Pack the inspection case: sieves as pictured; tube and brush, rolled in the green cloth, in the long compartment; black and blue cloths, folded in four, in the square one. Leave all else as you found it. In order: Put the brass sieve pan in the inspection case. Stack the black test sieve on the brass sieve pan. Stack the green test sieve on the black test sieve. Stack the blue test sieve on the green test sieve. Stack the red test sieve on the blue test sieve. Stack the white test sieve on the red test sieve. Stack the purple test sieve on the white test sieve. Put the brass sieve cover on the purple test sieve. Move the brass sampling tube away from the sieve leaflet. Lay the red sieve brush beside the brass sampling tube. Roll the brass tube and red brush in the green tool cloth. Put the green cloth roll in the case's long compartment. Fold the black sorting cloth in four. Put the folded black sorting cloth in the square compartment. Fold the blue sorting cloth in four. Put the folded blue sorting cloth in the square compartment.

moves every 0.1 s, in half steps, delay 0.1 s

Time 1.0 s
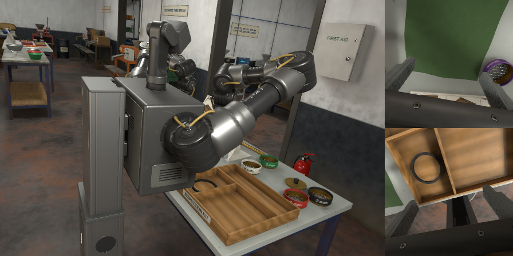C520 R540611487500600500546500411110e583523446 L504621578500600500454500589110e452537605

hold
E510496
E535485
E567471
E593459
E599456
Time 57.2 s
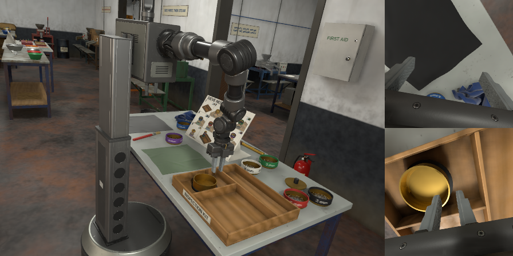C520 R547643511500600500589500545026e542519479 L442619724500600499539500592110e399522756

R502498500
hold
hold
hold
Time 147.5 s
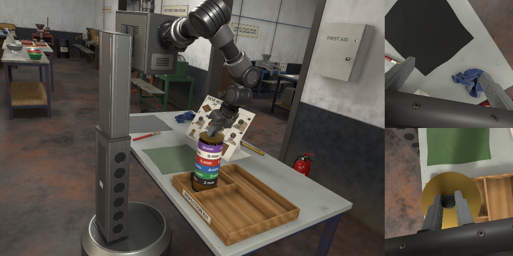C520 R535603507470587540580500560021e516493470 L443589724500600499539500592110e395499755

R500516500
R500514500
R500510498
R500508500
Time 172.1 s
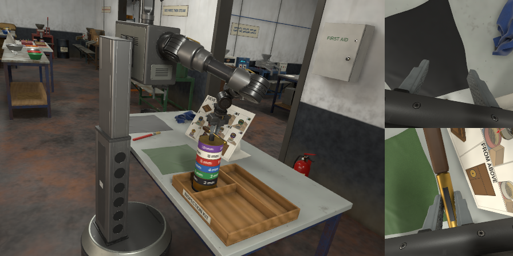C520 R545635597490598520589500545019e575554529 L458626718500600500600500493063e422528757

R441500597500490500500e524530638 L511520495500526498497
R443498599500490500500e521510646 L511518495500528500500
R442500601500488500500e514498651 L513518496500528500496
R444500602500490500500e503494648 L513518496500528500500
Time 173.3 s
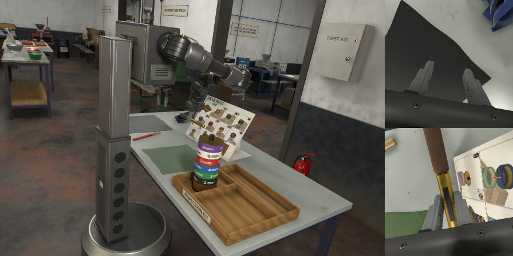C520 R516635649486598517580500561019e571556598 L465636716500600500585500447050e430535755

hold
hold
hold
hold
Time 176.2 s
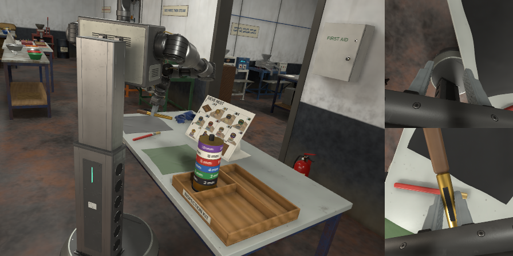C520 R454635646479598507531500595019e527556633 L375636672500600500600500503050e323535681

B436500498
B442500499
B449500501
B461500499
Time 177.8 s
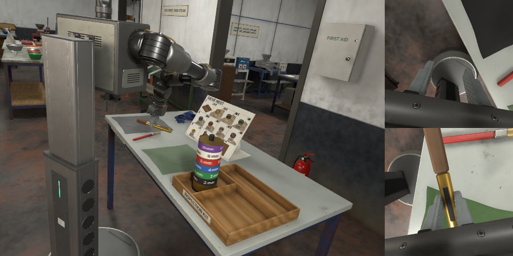C520 R465635602481598512555500583019e533556571 L396637648500600500597500476050e350535672

B499500417
R499498497 B500500417
B500500421
B500500426
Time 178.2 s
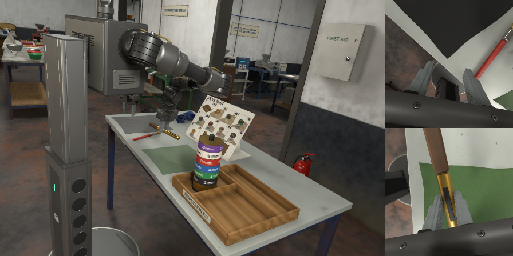C520 R482635583485597517575500566019e541556533 L427637646500600500587500451050e394535683

B500500432
B500500441
B500500451
L496500502 B500500463
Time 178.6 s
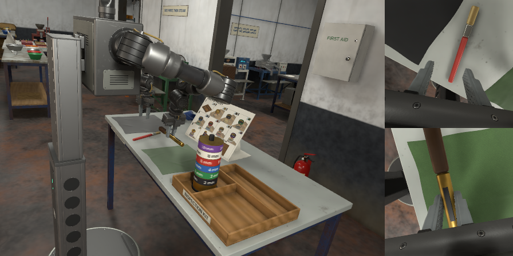C520 R491635570488597519585500553019e540556514 L447637641500600500578500437050e416535683

R498498502 L496500502 B500500474
R498500504 B500500486
L498500502500498500500
R498500502
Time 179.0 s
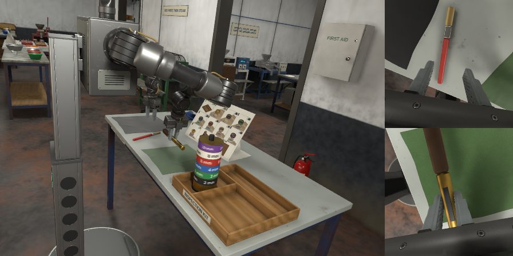C520 R494635563490597520589500546019e538556504 L456637638500600500573500431050e428535682

hold
hold
hold
E503501
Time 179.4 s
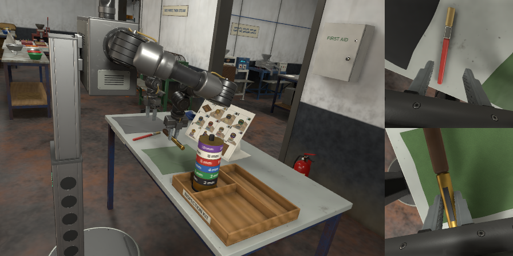C520 R493635564490598520589500546019e538556504 L455637638500600500573500432050e428535682

E522507
E552517
E583527
E601534
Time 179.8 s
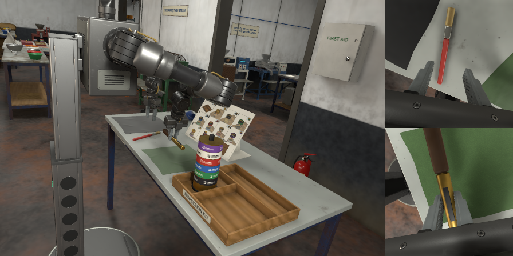C520 R493635564490598520589500546019e538556504 L455637638500600500573500432050e428535682

E598533
E574525
hold
hold
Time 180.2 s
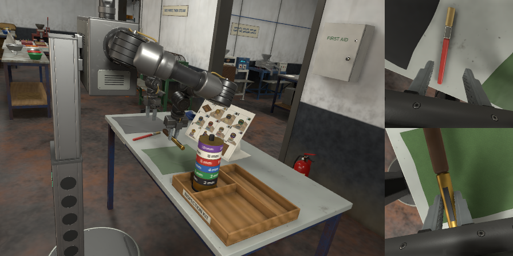C520 R493635564490598520589500546019e538556504 L455637638500600500573500432050e428535682

hold
hold
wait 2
R500500500 L500502500
R505508507 L497510501
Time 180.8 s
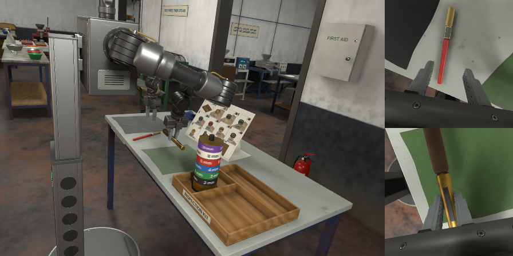C520 R493635564490598520589500546019e538556504 L455637638500600500573500432050e428535682

R511518517500498500500 L496520500500498500496
R518530530 L493532501500496500500
R523538539500496500500 L493544501500496500493
R526546545500496500500 L490552502500496500500
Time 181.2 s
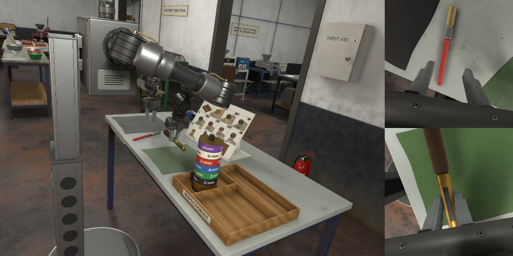C520 R496640567489598519588500547019e536559506 L454641638500600500574500433043e427539682

R529548549503494499500 L489554499500494500497
R530550547 L491556500500494500500
R531550545501496498500 L491556500500494500500
R525550538500496500500 L493552501
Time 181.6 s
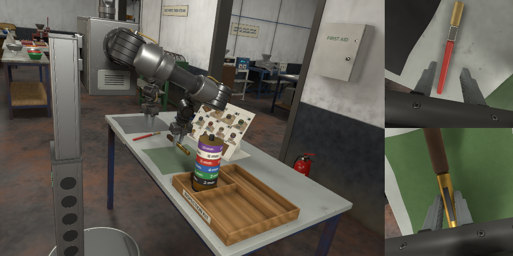C520 R501648576489597519587500550019e534563509 L453651638500600500576500435040e426545681

R518548530 L496546500
R512544520 L498540499e505522491
R508542511 L501536498
R508536506 L500528500
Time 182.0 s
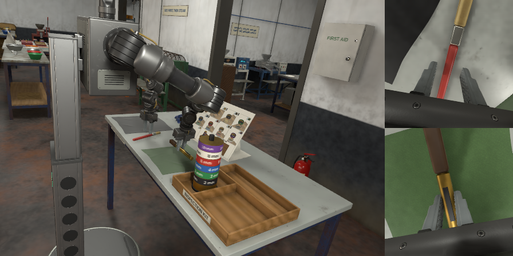C520 R505658582488597519586501551019e529567514 L452660638500600500577500437040e426552679

R505532503 L498524499
R503524504 L498518499
R501516503 L500512500
R501508503 L500506500
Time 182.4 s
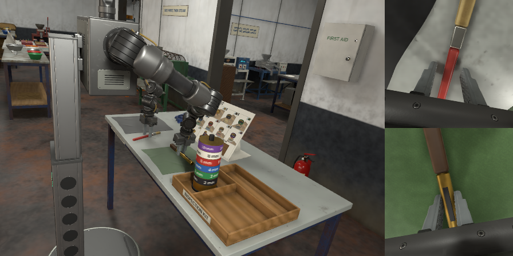C520 R506665583488597519586500551019e526571516 L452666638500600500577500437040e427555678

hold
hold
hold
hold
hold
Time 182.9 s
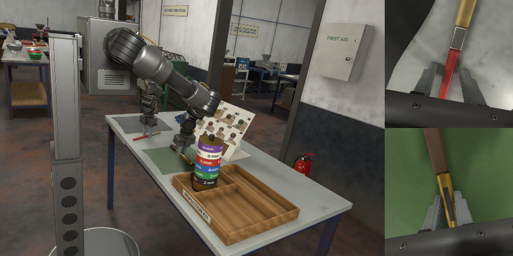C520 R506666583488597519586500551019e526571516 L452666638500600500577500437040e427555678

R499498497
L501500498
hold
hold
hold
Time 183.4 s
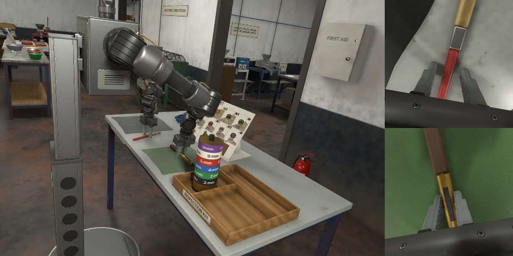C520 R506666583488597519586500551019e526571516 L452666638500600500577500437040e427555678

Re504492505
Re509476514
Re512458524
Re510454528
Re508450531
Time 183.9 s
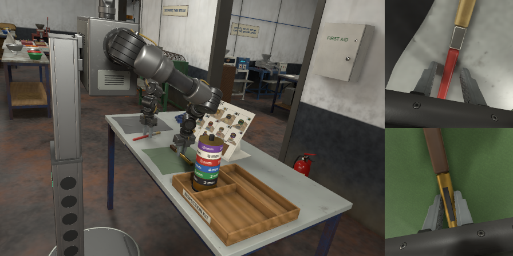C520 R506666583488597519586500551019e528565520 L452666638500600500577500437040e427555678

Re505450534
Re501448537
Re497450541
Re495458536
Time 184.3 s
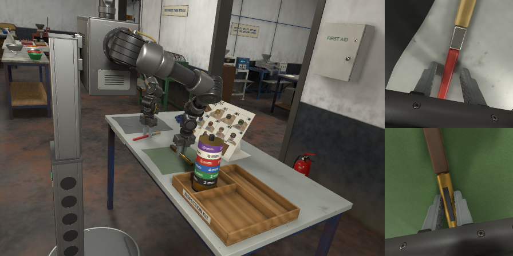C520 R506666583488597519586500551019e528555527 L452666638500600500577500437040e427555678

hold
hold
R501500498
hold
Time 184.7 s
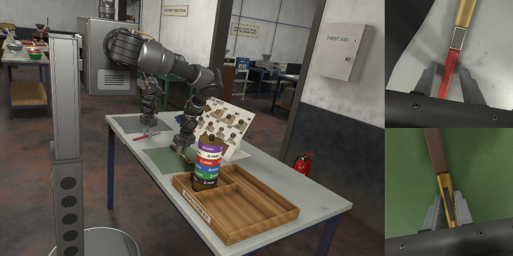C520 R506665583488597519586500551019e528552529 L452666638500600500577500437040e427555678

hold
R500500500500500500521 L500500500500500500460
hold
hold
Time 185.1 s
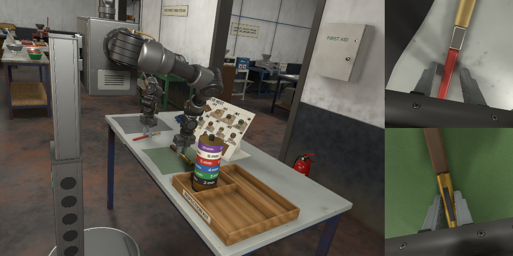C520 R506666583488597519586500551019e528552529 L452666638500600500577500437040e427555678

hold
hold
hold
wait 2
R501490498 L504480497
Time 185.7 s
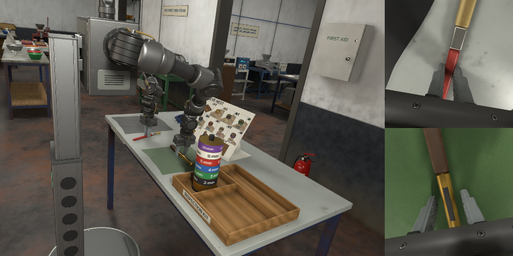C520 R506666583488597519586500551040e528552529 L452666638500600500577500437015e427555678

R501480498e510492489 L505458494
R502468496e516492479 L513434489
R500462496e517492475 L518424482500498500500
R505456496e519488472 L529428475500490500500
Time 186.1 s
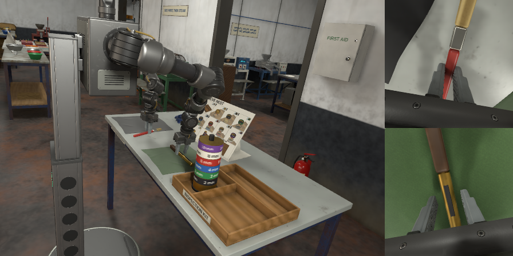C520 R506661583488597519586500551040e530551527 L454658637500600500577500437015e427551679

R508456493e518478482 L537448467502480501500
R514462489498500499500e517474484 L547472461502470501500
R519470485e515472488 L554488456500466500500
R527476483496500498500e514476487 L558494453500462500500
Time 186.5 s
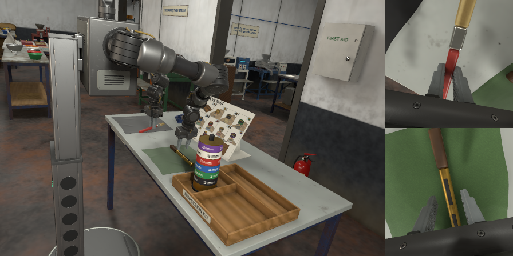C520 R509653581489598519586500551040e534546522 L463648629500600500588500452015e439546675

R534482477495500497500 L558496453500462500500
R538486475493500496500 L557496451500462500500
R540490471493500496500 L557498451500462500500
R542490472493500496500 L559496452500462500500
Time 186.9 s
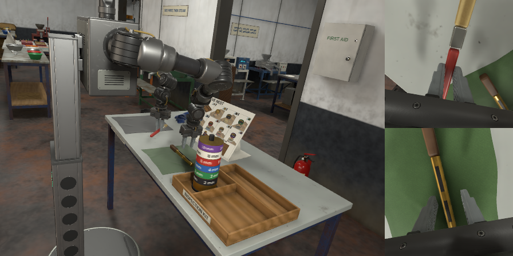C520 R515650577491598515586500551040e536543520 L473648621500600500596500472015e447547669

R542490472496500495500 L558496453500462500500e552506452
R543490473496500495500 L559496452500462500500e550504452
R543492470493500496497e510500476 L556498453500462500500e548504451
R542490472493500496500 L556498453500462500500
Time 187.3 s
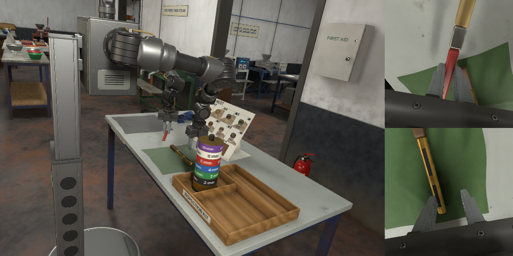C520 R523648571493599512586500551040e538540517 L484647612500600500600500498015e458549660

R541490474493500496500 L556496453500462500500
R543490473495500497500 L556496453500462500500
R542492472493500496500 L556496453501462498500
R542490472493500496500 L556496453501462498500
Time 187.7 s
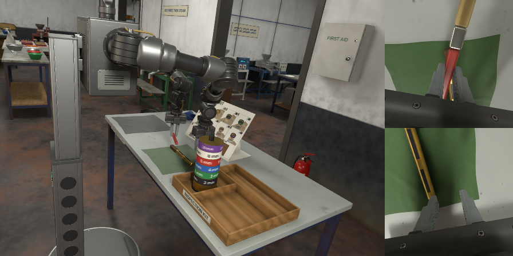C520 R531646566495600507586500551037e540539513 L495647602499600500597501524015e466550650

R541490474494500495500 L557498451501462498500
R542490472496500495500 L554508452500466500500
R542492472495500497500 L549522449498474499500
R538492475495500497500 L539538451500484500500
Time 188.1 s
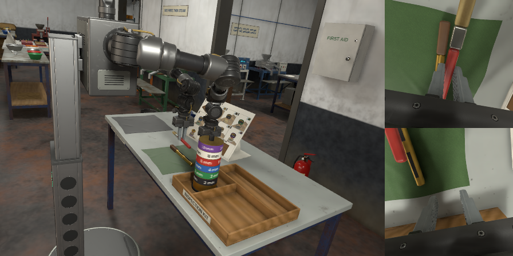C520 R539645560498600504586500551037e541536510 L506647593499600500588500547015e473553638

R533492479495500497500 L531548453
R523492485 L520544461
R517494489496500498500 L514532473
L506518485
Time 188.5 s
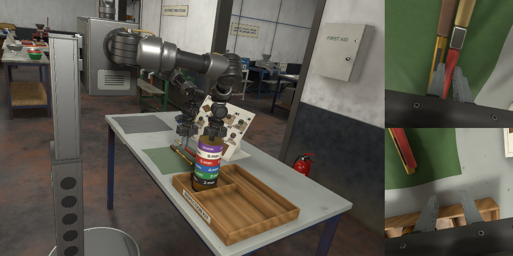C520 R545643556499600501586500551037e542535508 L512656584499600500586501551015e476558625

hold
R500500500
R500500500
hold
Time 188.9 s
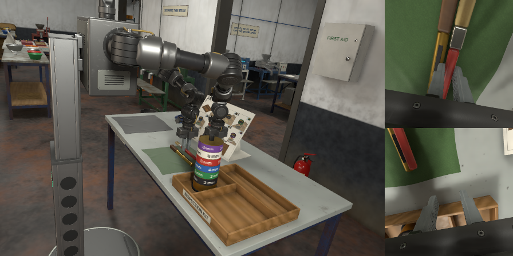C520 R546643556500600500586500551037e542534508 L512657583500600500586500551015e476560623

L501504498
L501512498
L500520500
L500520500
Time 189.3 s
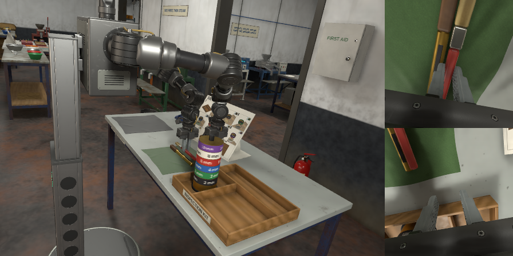C520 R546643556500600500586500551037e542534508 L512659583500600500586500551015e476561622

L500516500
hold
hold
hold
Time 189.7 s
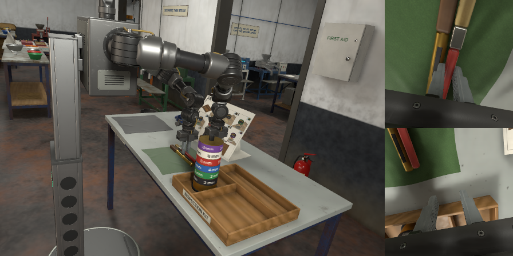C520 R546643556500600500586500551037e542534508 L512661583500600500586500551015e476562621

L500500500500500500515
hold
hold
hold
hold
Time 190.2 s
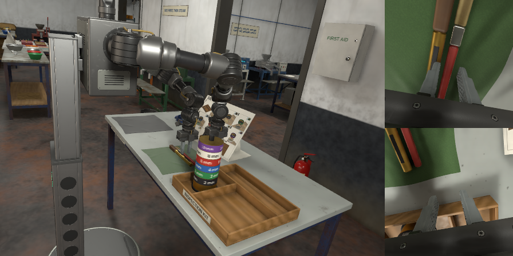C520 R546643556500600500586500551037e542534508 L512661583500600500586500551030e476562621

hold
L498480504e502482513
L497460510e506466523
L499448533e499462545
L498456560500500500504e490468558
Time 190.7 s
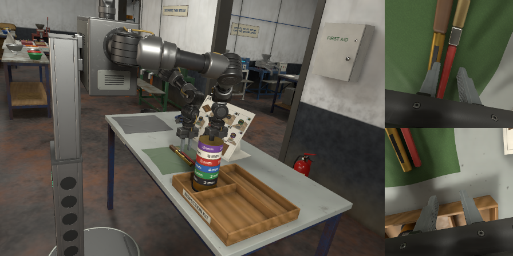C520 R546643556500600500586500551037e542534508 L512655585500600500586500551030e476558625

L500468590e481470571
L503478607500500500505
L504488606
L503490590
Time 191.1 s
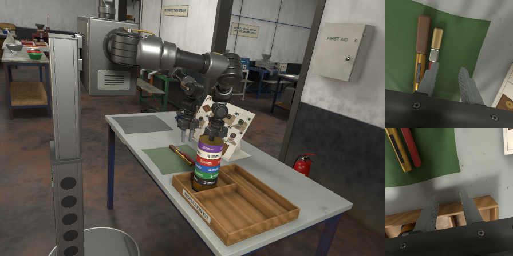C520 R546643556500600500586500551037e542534508 L512651601500600500586500551035e473553635

L503492569
L500494547
L501496528
hold
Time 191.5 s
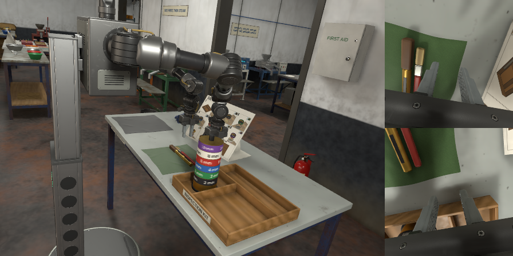C520 R546643556500600500586500551037e542534508 L513649614500600500586500551035e469551644

hold
hold
R499502502500494500500 L500502500500506500500
R498504504500486500497 L500504500500514500500
R499508506500476500500 L499506502500522500500
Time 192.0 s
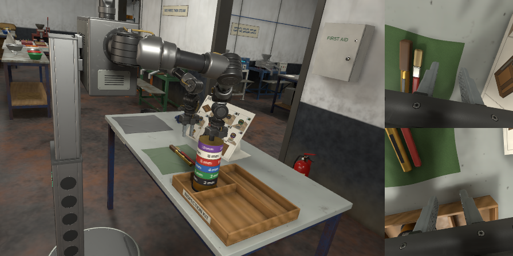C520 R546643556500600500585500552037e542534509 L513649615500600500587500550035e469551645

R499512506500470500500e496512507 L499506502500530500500
R499514506500466500500e495512509 L501506503500534500500
R498514508500464500500e494512511 L501508503500538500500
R500512509500462500500 L501508503500538500500
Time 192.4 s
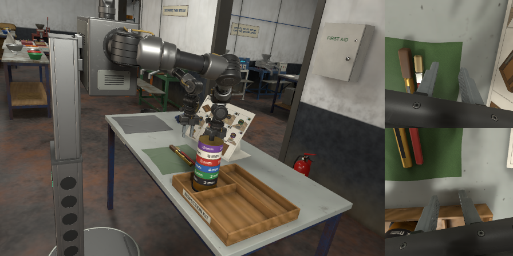C520 R546645557500600500574500567034e541536510 L513651615500600500594500533035e470550644

R500514509500462500500 L499510502500538500500
R497512510500462500500 L501508503500538500500
R498514508501464498500e495514504 L501508503500538500497
R498514508501462498500e495516504 L501508503500538500500
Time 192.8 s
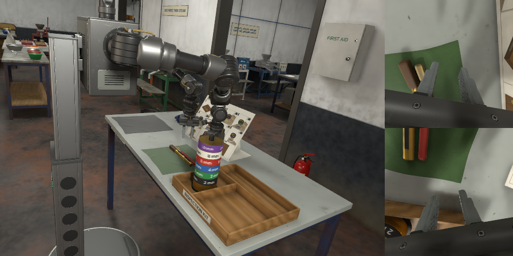C520 R546648559500600499552501585034e540538514 L513653616500600500600500505035e471549643

R499514506500462500497e495516506 L501508503500536500500
R500512509500462500500e494512512 L501508503500536500500
R499512511500464500500e494514508 L501508503498536499500
R497514510500464500500e494520508 L500508504500538500500
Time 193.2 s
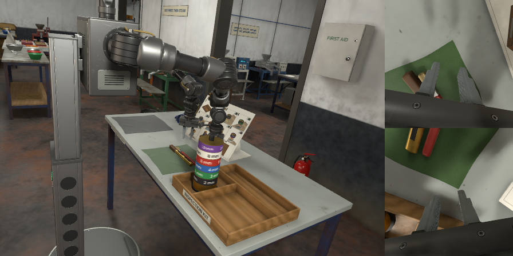C520 R546651561500600500528500596031e539541515 L514654616500600500598500480032e471549642

R498514508500462500500e494520503 L500508504500538500500
R498514508500462500500 L501508503500538500500
R501514507500462500500 L499510502500538500497
R498514508500462500500e493512510 L501508503500538500497
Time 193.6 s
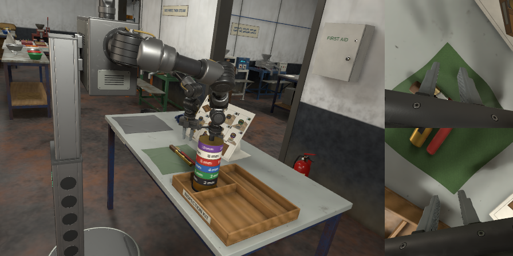C520 R545654562500600500504500600031e537544517 L514656617500600500590500456032e472548641

R500514509500462500497e493516505 L500508504500538500500
R498514508500464500500 L501508503500536500500
R500512509500464500500 L501508503500538500500
R498514508500462500500e490508511 L501508503500538500500
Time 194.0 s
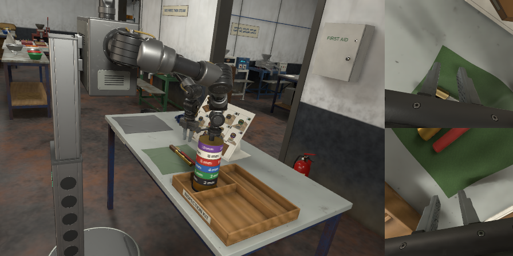C520 R545656564500600500478500598028e536546519 L514658618500600500575500434029e473548640

R497514510500462500500e492516507 L501508503500536500500e498504495
R498514508500466500500e491516504 L501508503500532500500
R499514506500472500500e492514503 L499510502500528500500
R500520504500480500500 L502518501501520498500e498516495
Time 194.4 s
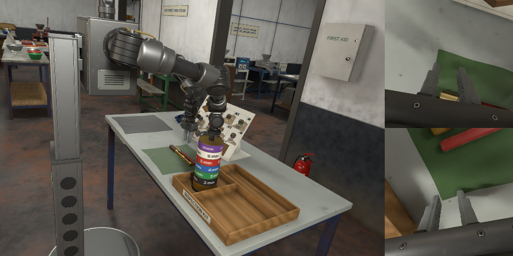C520 R545659566500600500457500590028e534549521 L514659618499600500560500420029e473548639

R498528504500488500500 L500528500500512500500e492532494
R499532502 L498532499
R502528501 L499528502498502499500
R501518498 L500518500
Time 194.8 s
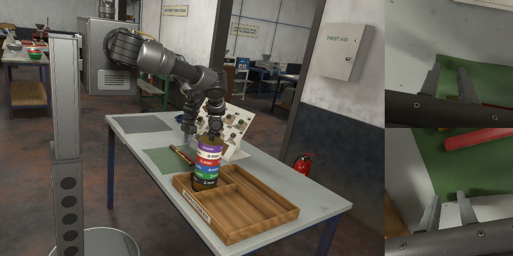C520 R545664566500600499449500586028e531554523 L514664618499600500551500414029e473554637

R500506500
hold
hold
R497504501 L497504501
R500508500 L499508502
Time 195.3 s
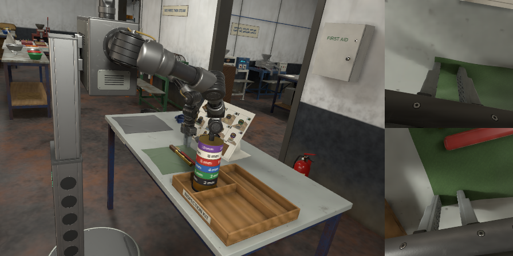C520 R545666566500600500449500586028e531555523 L514666618500600500551500414029e472555637

hold
L500506500500500500497
R500504500
R500504500500500500500
